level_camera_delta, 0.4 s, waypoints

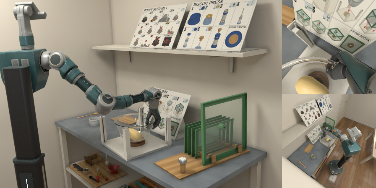R 5 608 1711, -57 81 -13, 64 54 55, 0, tips 16 48 121, 22 62 126, 5 62 126, -13 59 122, -28 57 109. Base. Camera 710, -1 23 97, 100 5 0

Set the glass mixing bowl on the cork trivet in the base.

R499504499496500503500t502516492i498477490m500483492r501489495l500500500 B500501500
